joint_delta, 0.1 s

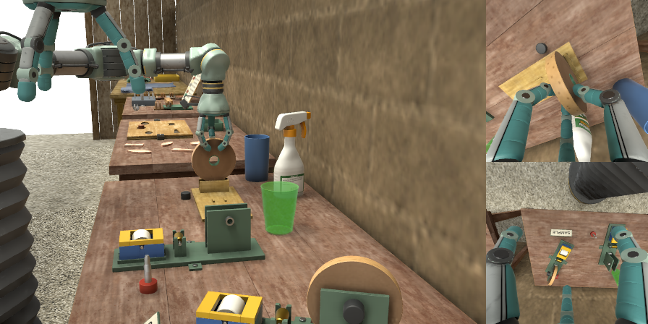R joints 116 24 -86 97 -109 127 122, 445 -78 374, 0 0 -100, 0 100 0, 142, tips 0 -82 147, 71 41 147, -71 41 147. L joints 67 85 -64 68 -129 111 64, 361 694 145, 0 0 -100, -46 89 0, 23, tips 0 18 146, 17 -11 147, -17 -11 147. Torso joints 429. Base. Camera 826 -623 420, -27 94 -23, 96 28 0

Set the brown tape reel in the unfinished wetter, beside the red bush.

L544494512555440585513485t500487494i495508496m505508497 B500500500
